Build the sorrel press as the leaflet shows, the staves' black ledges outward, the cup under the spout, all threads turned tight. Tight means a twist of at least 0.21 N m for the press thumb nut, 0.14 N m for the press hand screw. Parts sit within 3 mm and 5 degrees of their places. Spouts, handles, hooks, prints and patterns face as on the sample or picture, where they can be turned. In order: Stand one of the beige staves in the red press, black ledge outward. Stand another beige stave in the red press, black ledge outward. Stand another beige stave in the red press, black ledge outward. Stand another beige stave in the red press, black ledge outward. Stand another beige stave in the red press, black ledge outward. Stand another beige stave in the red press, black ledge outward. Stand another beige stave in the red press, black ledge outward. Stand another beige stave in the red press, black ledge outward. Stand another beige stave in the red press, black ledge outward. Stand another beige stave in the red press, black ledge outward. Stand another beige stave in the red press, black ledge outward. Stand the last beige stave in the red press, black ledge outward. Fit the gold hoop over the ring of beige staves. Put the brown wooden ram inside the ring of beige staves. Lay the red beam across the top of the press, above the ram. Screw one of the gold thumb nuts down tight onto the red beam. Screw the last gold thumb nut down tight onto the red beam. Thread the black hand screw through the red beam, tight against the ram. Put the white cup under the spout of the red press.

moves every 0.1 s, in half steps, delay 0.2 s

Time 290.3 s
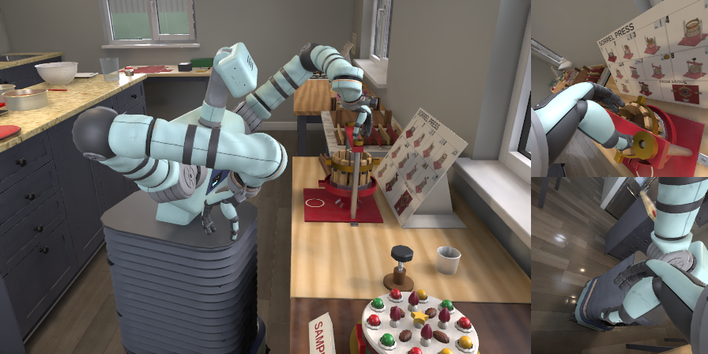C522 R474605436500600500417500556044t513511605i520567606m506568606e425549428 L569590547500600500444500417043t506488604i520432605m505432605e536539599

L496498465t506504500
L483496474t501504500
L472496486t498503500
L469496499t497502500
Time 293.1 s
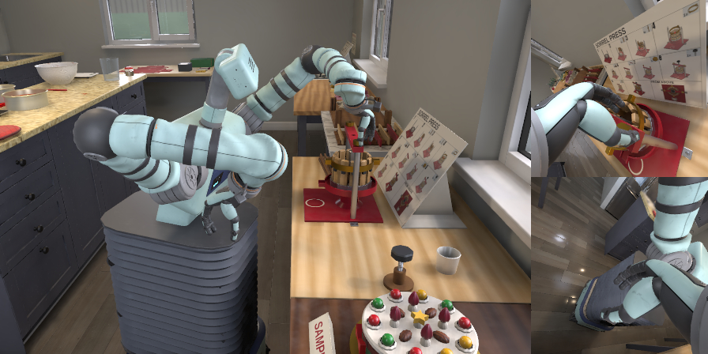C522 R475606436500600500417500556044t513511605i520567606m506568606e424549428 L568591539501600500444500417044t514489604i520432605m505432605e536540591

L491498532t497497500
L504498532
L513498527t499495500
L523498520t501494500
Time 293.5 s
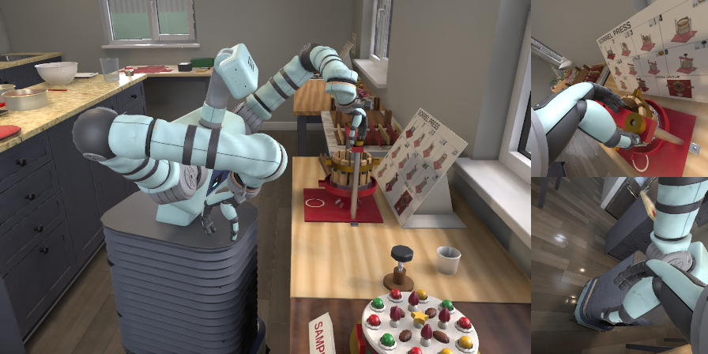C522 R474606436500600500417500556044t513511605i520567606m506568606e424549428 L564591543501600500444500417047t512492605i520432605m505432605e536539596

L529498509t503495500
L531498501t505496500
L527498487t507499500
L521498476t508501500
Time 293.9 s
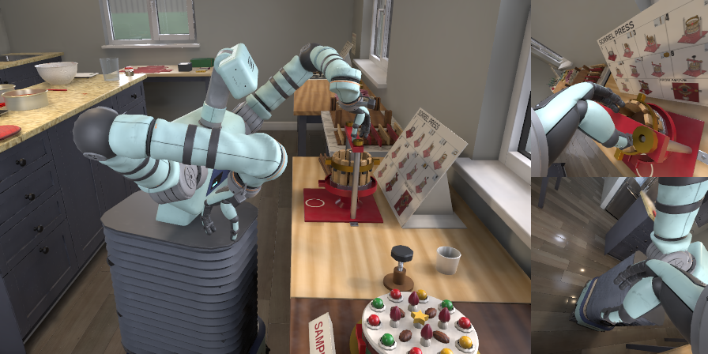C522 R474605436500600500417500556044t513511605i520567606m506568606e425549428 L568591547500600500444500417043t507487604i520432605m505432605e536539599

L508498470t506503500
L496498468t503505501
L481498476t499504500
L472498486
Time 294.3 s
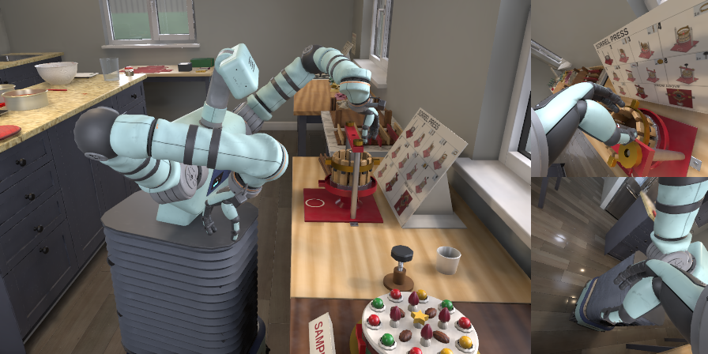C522 R475606436500600500417500556044t513511605i520567606m506568606e425549428 L572591543500600500444500417041t514485604i520432605m505432605e537540594

L469496499t498501500
L471498509
L482498508
Lt497498500
